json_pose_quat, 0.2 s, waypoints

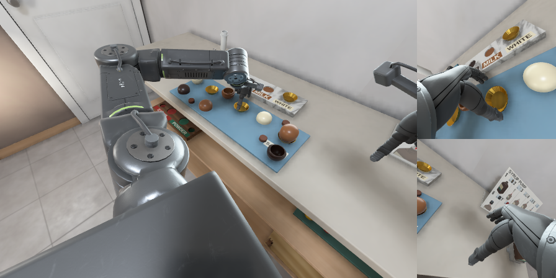R 467 74 207, 0 0 -100, 100 0 0, 81, tips 13 -10 103, 18 89 104, 3 90 105, -11 90 102, -24 88 86. L 451 468 49, 1 0 -100, -84 -54 -1, 74, tips 13 4 105, 20 -83 105, 5 -83 105, -8 -34 56, -18 -33 50. Base. Camera 88 70 444, 30 56 -77, 88 -47 0
{"right": {"position": [0.467, 0.074, 0.207], "rotation": [0.001, -0.707, -0.707, 0.002], "gripper": 0.081, "thumb": [0.013, -0.010, 0.103], "index": [0.018, 0.089, 0.104], "middle": [0.003, 0.090, 0.105], "ring": [-0.011, 0.090, 0.102], "little": [-0.024, 0.088, 0.086]}, "left": {"position": [0.451, 0.468, 0.049], "rotation": [0.004, -0.878, 0.479, -0.005], "gripper": 0.074, "thumb": [0.013, 0.004, 0.105], "index": [0.020, -0.083, 0.105], "middle": [0.005, -0.083, 0.105], "ring": [-0.008, -0.034, 0.056], "little": [-0.018, -0.033, 0.050]}, "base": [0.000, 0.000, 0.000]}

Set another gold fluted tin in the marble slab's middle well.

{"right": {"position": [0.468, 0.074, 0.206]}, "left": {"position": [0.447, 0.468, 0.042], "rotation": [0.001, -0.878, 0.479, -0.003], "little": [-0.018, -0.033, 0.049]}}
